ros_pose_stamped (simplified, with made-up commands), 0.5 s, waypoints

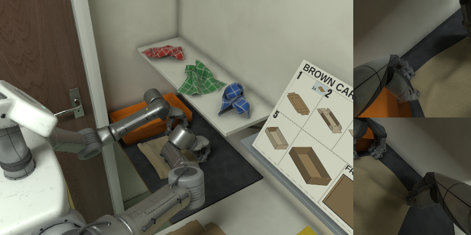R 699 226 29, 3 0 -100, 98 20 3, 0, tips 18 45 135, 25 54 136, 6 51 135, -11 51 131. L 713 432 18, -4 0 -100, -100 7 4, 41, tips 14 -22 134, 25 -80 135, 7 -78 135, -11 -80 131. Base. Camera 96 -624 1108, 39 67 -64, 86 -51 -1
right_pose: {position: {x: 0.6986, y: 0.2258, z: 0.0291}, orientation: {x: 0.631, y: 0.775, z: 0.011, w: 0.010}}
right_gripper: {position: 0.0000}
right_thumb: {thumb_x: 0.0176, thumb_y: 0.0453, thumb_z: 0.1350}
right_index: {index_x: 0.0254, index_y: 0.0543, index_z: 0.1356}
right_middle: {middle_x: 0.0065, middle_y: 0.0514, middle_z: 0.1354}
right_ring: {ring_x: -0.0112, ring_y: 0.0515, ring_z: 0.1311}
left_pose: {position: {x: 0.7129, y: 0.4319, z: 0.0176}, orientation: {x: 0.681, y: -0.732, z: -0.014, w: 0.014}}
left_gripper: {position: 0.0408}
left_thumb: {thumb_x: 0.0140, thumb_y: -0.0223, thumb_z: 0.1338}
left_index: {index_x: 0.0250, index_y: -0.0802, index_z: 0.1351}
left_middle: {middle_x: 0.0067, middle_y: -0.0785, middle_z: 0.1355}
left_ring: {ring_x: -0.0110, ring_y: -0.0800, ring_z: 0.1311}
base: {forward: 0.0000, left: 0.0000, turn_left: 0.000}

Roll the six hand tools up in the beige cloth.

right_pose: {position: {x: 0.6995, y: 0.2263, z: 0.0316}, orientation: {x: 0.631, y: 0.775, z: 0.011, w: 0.010}}
right_gripper: {position: 0.0376}
right_thumb: {thumb_x: 0.0142, thumb_y: 0.0225, thumb_z: 0.1336}
right_index: {index_x: 0.0250, index_y: 0.0792, index_z: 0.1354}
right_middle: {middle_x: 0.0065, middle_y: 0.0767, middle_z: 0.1351}
right_ring: {ring_x: -0.0112, ring_y: 0.0785, ring_z: 0.1319}
left_pose: {position: {x: 0.7120, y: 0.4315, z: 0.0152}, orientation: {x: 0.680, y: -0.733, z: -0.016, w: 0.017}}
left_gripper: {position: 0.0409}
left_thumb: {thumb_x: 0.0143, thumb_y: -0.0230, thumb_z: 0.1343}
left_index: {index_x: 0.0247, index_y: -0.0806, index_z: 0.1358}
left_middle: {middle_x: 0.0067, middle_y: -0.0795, middle_z: 0.1355}
left_ring: {ring_x: -0.0110, ring_y: -0.0803, ring_z: 0.1310}
base: {forward: 0.0000, left: -0.0002, turn_left: 0.000}
